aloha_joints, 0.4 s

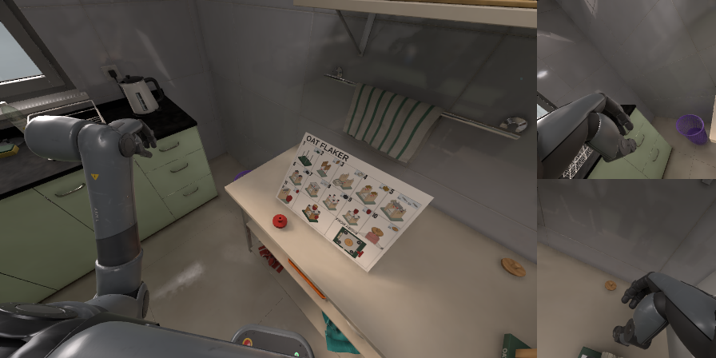R joints -36 36 58 116 61 -76 17, 258 -665 198, 17 19 -97, 73 -69 -1, 42, tips 17 18 123, 26 75 125, 6 76 124, -13 40 66. L joints 10 20 22 136 14 -93 9, 500 421 317, 32 10 -94, -91 -24 -34, 14, tips 16 -31 123, 25 -62 124, 6 -62 124, -13 -40 66. Torso joints 694. Base. Camera 128 13 649, 68 11 -73, 16 -99 0
[0.167, 0.353, 0.378, 2.368, 0.248, -1.627, 0.155, 0.15, 0.016, -0.031, 0.123, 0.025, -0.062, 0.124, 0.006, -0.062, 0.124, -0.013, -0.040, 0.066, -0.626, 0.622, 1.017, 2.023, 1.063, -1.328, 0.293, 0.43, 0.017, 0.018, 0.123, 0.026, 0.075, 0.125, 0.006, 0.076, 0.124, -0.013, 0.040, 0.066, 0.694, 0.000, 0.000, 0.000]

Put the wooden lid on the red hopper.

[0.167, 0.353, 0.378, 2.368, 0.248, -1.626, 0.155, 0.15, 0.016, -0.031, 0.123, 0.025, -0.062, 0.124, 0.006, -0.062, 0.124, -0.013, -0.040, 0.066, -0.449, 0.745, 0.746, 1.809, 0.763, -1.212, 0.455, 0.46, 0.017, 0.016, 0.124, 0.026, 0.077, 0.125, 0.006, 0.077, 0.124, -0.013, 0.040, 0.066, 0.694, 0.000, 0.000, 0.000]
